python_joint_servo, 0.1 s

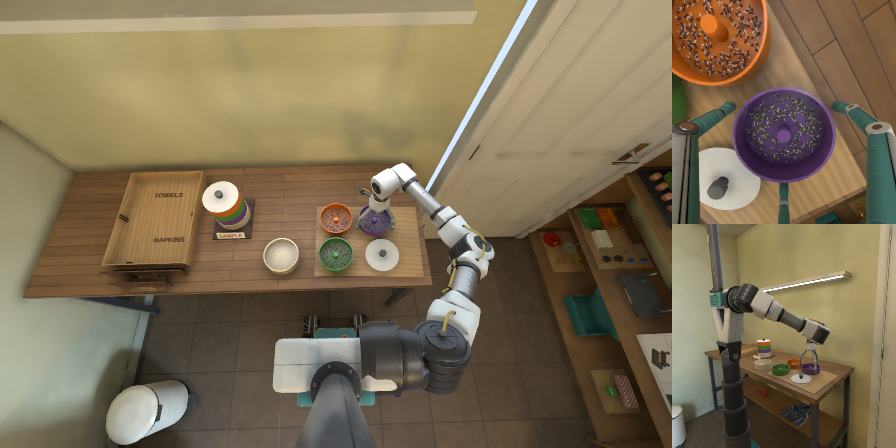R joints 53 36 -62 77 -119 87 -83, 565 -184 42, 0 -1 -100, 45 -89 0, 162, tips 0 -88 200, 76 44 200, -75 43 200. Torso joints 525. Base. Camera 37 -9 1167, 41 0 -91, -1 -100 0
arm.servo_j([0.931, 0.636, -1.090, 1.339, -2.080, 1.522, -1.444])
arm.gripper.move(0.162)
arm.move_thumb(0.000, -0.088, 0.200)
arm.move_index(0.076, 0.044, 0.200)
arm.move_middle(-0.075, 0.043, 0.200)
torso.move(0.525)
base.move(0.000, 0.000, 0.000)

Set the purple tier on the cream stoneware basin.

arm.servo_j([0.930, 0.636, -1.089, 1.339, -2.082, 1.519, -1.444])
arm.gripper.move(0.161)
arm.move_thumb(0.000, -0.085, 0.200)
arm.move_index(0.074, 0.043, 0.200)
